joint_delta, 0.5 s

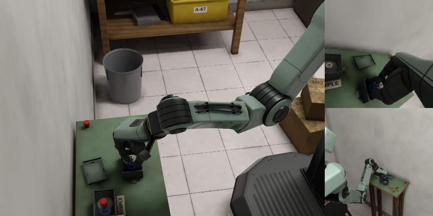R joints -21 35 84 -35 -101 57, 720 125 50, 0 0 -100, 66 -75 0, 5, tips 19 39 149, 21 74 150, 8 53 81, -13 50 72. Torso joints 549. Base. Camera 784 837 932, -15 -70 -69, -98 21 0

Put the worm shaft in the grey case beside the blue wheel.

R568458630579517305531t501479500i498522500m500501507r500499507 B500500500
